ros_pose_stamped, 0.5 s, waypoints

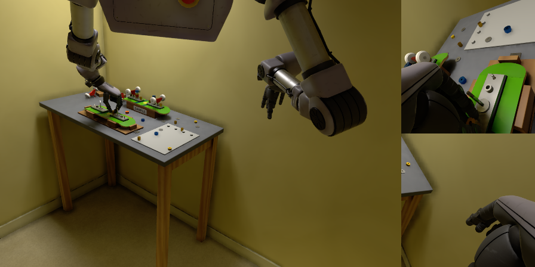R 306 -329 1006, 0 0 -100, 100 0 0, 96, tips 15 -12 123, 26 105 124, 5 106 125, -16 106 122, -40 102 103. L 524 365 847, 0 0 -100, -33 94 0, 5, tips 16 -36 124, 21 -56 126, 5 -56 125, -12 -41 57, -27 -39 52. Base. Camera -693 -130 1348, 90 4 -43, 9 -99 8
right_pose: {position: {x: 0.3063, y: -0.3294, z: 1.0059}, orientation: {x: 0.707, y: 0.707, z: 0.000, w: 0.000}}
right_gripper: {position: 0.0960}
right_thumb: {thumb_x: 0.0150, thumb_y: -0.0120, thumb_z: 0.1231}
right_index: {index_x: 0.0259, index_y: 0.1054, index_z: 0.1244}
right_middle: {middle_x: 0.0050, middle_y: 0.1063, middle_z: 0.1253}
right_ring: {ring_x: -0.0161, ring_y: 0.1062, ring_z: 0.1217}
right_little: {little_x: -0.0397, little_y: 0.1020, little_z: 0.1032}
left_pose: {position: {x: 0.5242, y: 0.3652, z: 0.8470}, orientation: {x: -0.166, y: 0.986, z: 0.000, w: 0.001}}
left_gripper: {position: 0.0050}
left_thumb: {thumb_x: 0.0157, thumb_y: -0.0361, thumb_z: 0.1241}
left_index: {index_x: 0.0212, index_y: -0.0564, index_z: 0.1257}
left_middle: {middle_x: 0.0050, middle_y: -0.0558, middle_z: 0.1251}
left_ring: {ring_x: -0.0116, ring_y: -0.0414, ring_z: 0.0568}
left_little: {little_x: -0.0274, little_y: -0.0388, little_z: 0.0522}
base: {forward: 0.0000, left: 0.0000, turn_left: 0.000}

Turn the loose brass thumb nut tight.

right_pose: {position: {x: 0.3064, y: -0.3293, z: 1.0059}, orientation: {x: 0.707, y: 0.707, z: 0.000, w: 0.000}}
left_pose: {position: {x: 0.5245, y: 0.3650, z: 0.8471}, orientation: {x: -0.331, y: 0.944, z: 0.000, w: 0.000}}
left_gripper: {position: 0.0084}
left_thumb: {thumb_x: 0.0158, thumb_y: -0.0338, thumb_z: 0.1243}
left_index: {index_x: 0.0213, index_y: -0.0584, index_z: 0.1256}
left_middle: {middle_x: 0.0050, middle_y: -0.0573, middle_z: 0.1252}
left_ring: {ring_x: -0.0114, ring_y: -0.0411, ring_z: 0.0569}
left_little: {little_x: -0.0271, little_y: -0.0386, little_z: 0.0523}
base: {forward: 0.0001, left: -0.0002, turn_left: 0.000}
